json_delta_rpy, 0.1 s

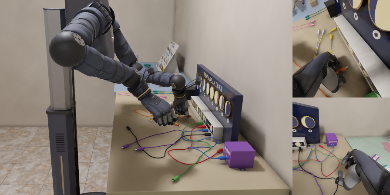R 336 -328 138, 22 26 -94, 77 -64 1, 10, tips 18 29 107, 17 65 108, 6 43 74, -10 40 66, -22 39 59. L 506 49 13, 28 -28 -92, 0 -96 29, 0, tips 17 -37 105, 19 -57 107, 6 -45 63, -10 -43 56, -22 -42 51. Base. Camera 186 -1346 558, 7 95 -30, 100 -7 2

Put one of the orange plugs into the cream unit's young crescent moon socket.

{"left": {"position": {"x": 7.1, "y": 0.0, "z": -1.1}, "rotation": {"roll": 0.1, "pitch": 0.0, "yaw": -0.3}}}
